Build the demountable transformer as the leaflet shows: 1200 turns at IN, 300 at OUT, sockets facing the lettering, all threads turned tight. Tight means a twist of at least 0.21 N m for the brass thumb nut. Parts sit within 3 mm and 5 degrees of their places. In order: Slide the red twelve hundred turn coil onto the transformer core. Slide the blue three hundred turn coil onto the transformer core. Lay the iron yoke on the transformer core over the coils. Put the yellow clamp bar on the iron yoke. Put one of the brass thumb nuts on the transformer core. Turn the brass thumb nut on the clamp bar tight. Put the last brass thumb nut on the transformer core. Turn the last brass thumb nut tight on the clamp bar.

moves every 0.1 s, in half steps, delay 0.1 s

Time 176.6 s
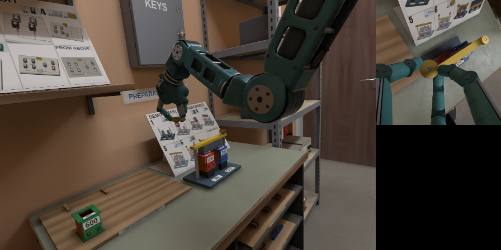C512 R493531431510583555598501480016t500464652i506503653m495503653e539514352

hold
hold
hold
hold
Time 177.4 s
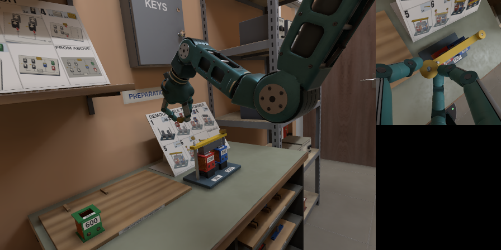C512 R495531429511583555598501480016t500464652i506503653m495503653e543514349

hold
hold
R519520508500486502500
R536542519500472502500
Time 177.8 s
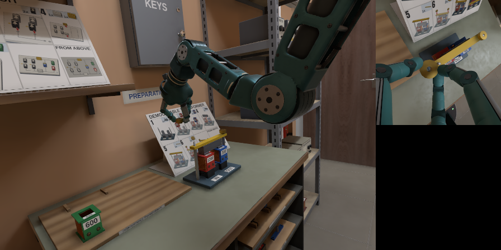C512 R494532430510583555598501481016t500464652i506503653m495503653e543514349

R543556527500466502500
R537554529500466502500
R531550526500472502500
R524542519500478502500
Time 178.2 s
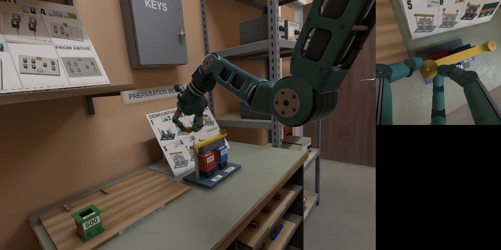C512 R502543435496583556600502505016t500464652i506503653m495503653e551516348

R515532508500486500500
R506524501
R502514500
R500504500
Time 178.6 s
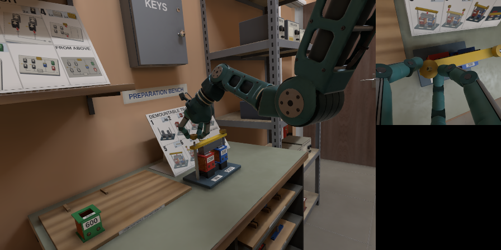C512 R504550437491583555599502513016t500464652i506503653m495503653e554517349

hold
hold
R500504500496500501500
R498506500494500501500
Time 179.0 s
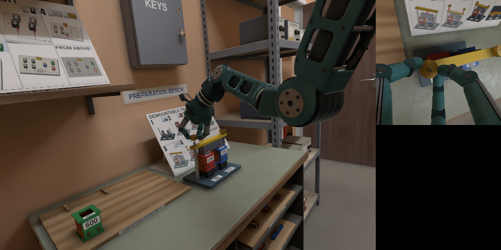C512 R504550437491583555599502513016t500464652i506503653m495503653e554517349

R500506500
R500508500
R500510500
R500510500
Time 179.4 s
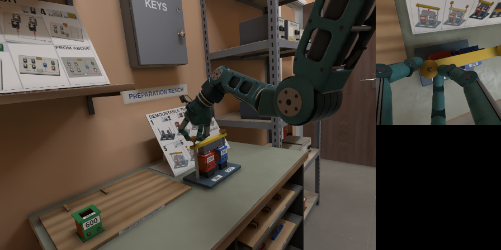C512 R504552437491584553599503513016t500464652i506503653m495503653e554516350

hold
hold
hold
R500502500
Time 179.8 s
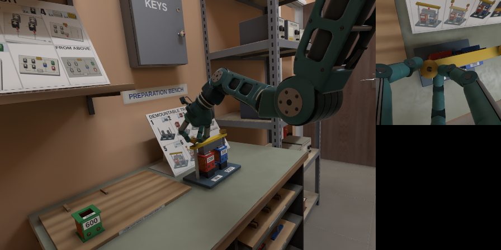C512 R504553437491584553599503513016t500464652i506503653m495503653e554516349

R500506500
R500508498
R500506498498500502500
R498504500
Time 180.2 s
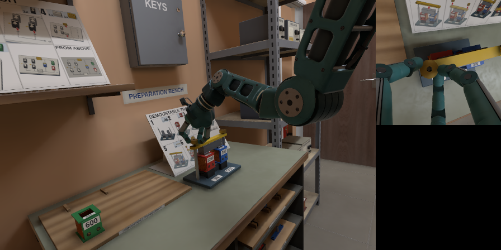C512 R504554437491584553599503513016t500464652i506503653m495503653e554517349

R498500500500500500500
hold
hold
Rt500492500i500500499m500500499
Rt500491500i504502500m496502500
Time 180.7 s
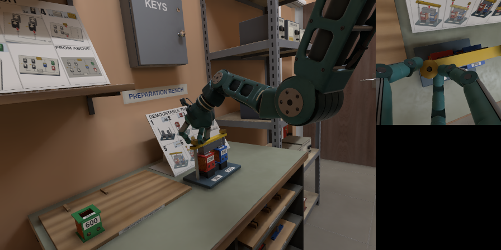C512 R504555437491585553599503513016t500464652i506503653m495503653e554517349

Rt500491500
R498502500t500495500i504502500m496502500
Rt500501500i504502500m496502500
Rt500503500i504502500m496502500
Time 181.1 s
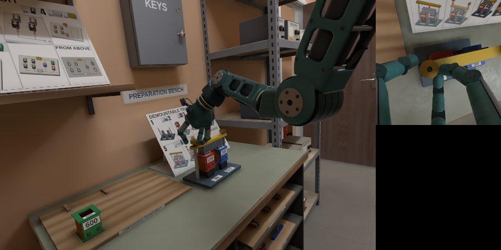C512 R504555437490585552599503513028t500455652i510505653m491505653e554517349

Ri504502500m496502500
Ri504502500m496502500
Ri504502500m496502500
Ri504502499m496502499
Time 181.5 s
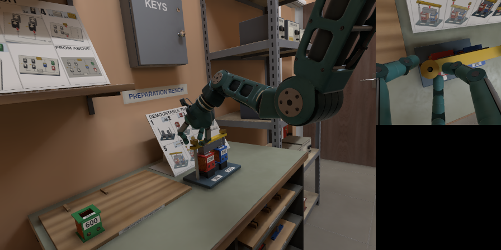C512 R504555437490585552599503513032t500457652i514508653m487507653e554517349

Ri504502499m496502499
Ri504502499m496502499
R498498500498500500500t500502500i508505500m491505500
R490494501490494497500t500508501m492505501
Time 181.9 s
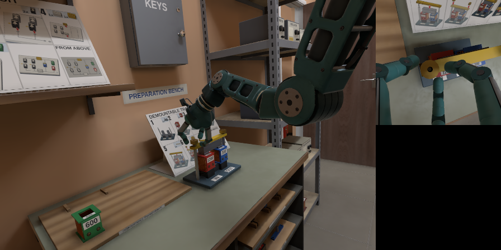C512 R504555437490585552599503513039t500457652i518510652m483510652e554517349

R480492500481488492500t500511501
R478492501473482489500t500508500
R481494504465478488500t500501499i496498499m504498499
R491496507460476485500t500503500i501500501m499500500
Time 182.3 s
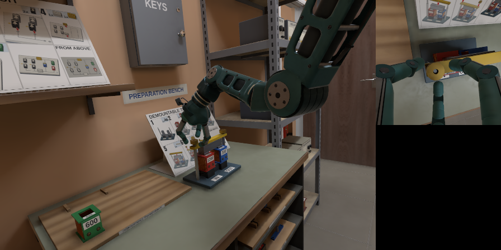C512 R501554436491591541598501520043t500467653i525514652m475514653e550512357

R497496508460474485500t500504499i497498499m503498499
R500500504465476486500t500508498i494497497m506496497
R500502504471482488500t500502500i502501500m498501500
R500506504475484491500
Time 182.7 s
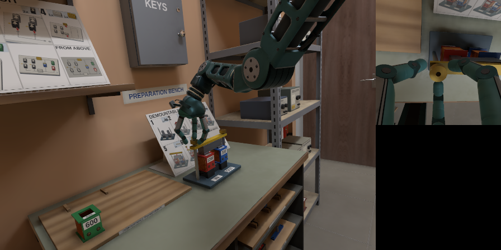C512 R500554437496599514593499538036t500471652i522512651m478513652e544498375

R500502502481488494500
hold
hold
hold
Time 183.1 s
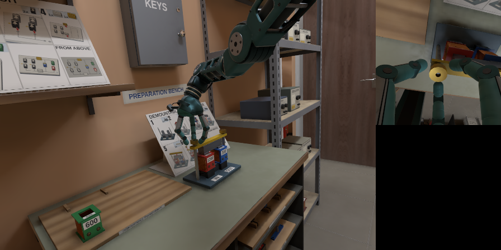C512 R500554437500600500589500545041t500471652i525514652m475514652e540484385

hold
R500502498
Rt500503500i498499500m502499500
Rt500505500i496498500m504498500
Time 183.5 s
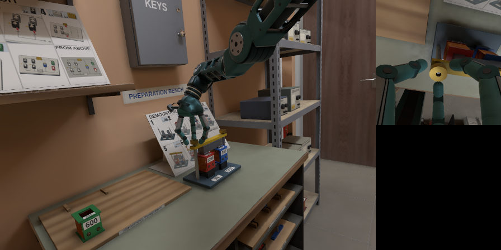C512 R500554437500600500589500545041t500471652i525514652m475515652e541484385

R500500500500502500500
Rt500505500i496498500m504498500
R500500500500502500500t500505500i496498500m504498500
R500500500500504500500t500505500i496498500m504498500
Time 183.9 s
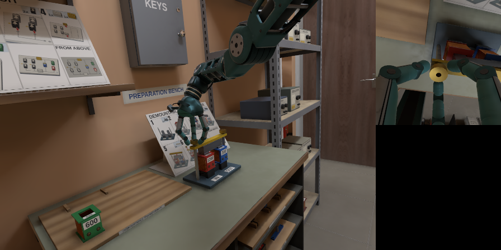C512 R500555437500600500590500544032t500476652i522512652m478512652e541485385

R500500500500506500500t500505500i496498500m504498500
R500500500500508500500t500499500i496498500m504498500
R502500500500516500500t500505498i494497498m506497498
R502500500500548500500t500515493i483490490m518490490
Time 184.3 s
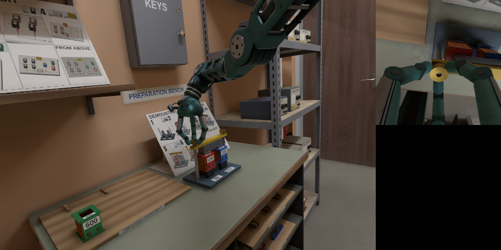C512 R500555437500600500591500541026t500479653i518511653m481511653e541486384

R500500500500582500500t500525487i473484481m527484481
R500500500500604500500t500526485i471483479m530483478
R502500498500614500500
R502498498500618500500t500524486i472484480
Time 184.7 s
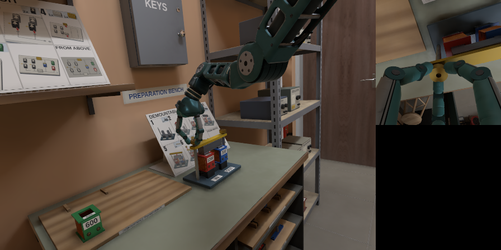C512 R500555437500600500600500491022t500482652i516509651m482510652e544497375

R500498496500616500500
R500498498502586500500
R498498498502542500500
hold
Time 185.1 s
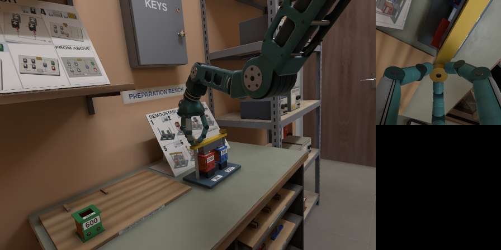C512 R500555437499600499565500424021t500482652i516509651m482510652e543504366

hold
R498498498500498498500t500522487i473485481m528483480
R498498498500496498500t500511495i486492493m515491492
R498498498500494498500t500499500i499500500m501500500
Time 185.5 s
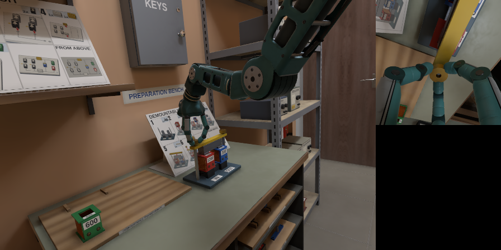C512 R500555437500600500561500421022t500482652i516509651m482510652e542505365

R498498498498490498500i501500500m499500500
R498498498496480498500t500499500i501501500m499501500
R498500500493444491500t500499499i501501499m498501499
R498502500490408485500t500498499i501501499m497502499
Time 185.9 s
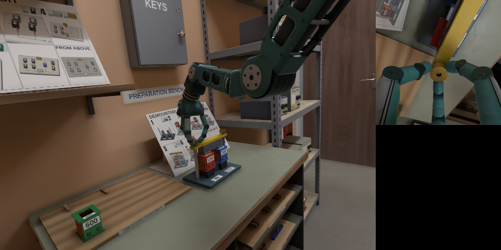C512 R500555437501600499568498426027t500479652i519511652m481511652e542504367

R498500502491390479500t500492499i506503499m494503500
R496498500494386479500t500493501i507504500
R496498498499384478500
R497498496502384480500i502501501
